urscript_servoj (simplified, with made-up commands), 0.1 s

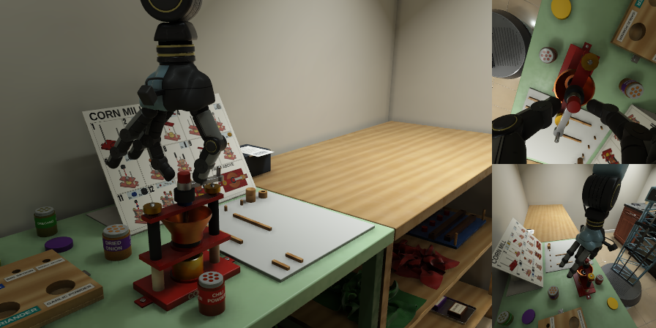R joints 20 50 17 106 -29 29 18, 694 -80 212, -1 0 -100, 100 -2 -1, 38, tips 0 -31 175, 30 122 159, 0 30 178, -30 123 158. Torso joints 811. Camera 320 546 431, 37 -89 -28, -92 -38 -1
servoj([0.3548, 0.8808, 0.2998, 1.8434, -0.5052, 0.5045, 0.3166])
rq_move(192)
set_thumb([0.000, -0.031, 0.175])
set_index([0.030, 0.122, 0.159])
set_middle([0.000, 0.030, 0.178])
set_ring([-0.030, 0.123, 0.158])
set_torso([0.811])

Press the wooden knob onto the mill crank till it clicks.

servoj([0.3642, 0.8630, 0.3093, 1.8484, -0.4999, 0.5182, 0.3054])
rq_move(191)
set_thumb([0.000, -0.032, 0.175])
set_index([0.030, 0.124, 0.157])
set_ring([-0.030, 0.124, 0.157])
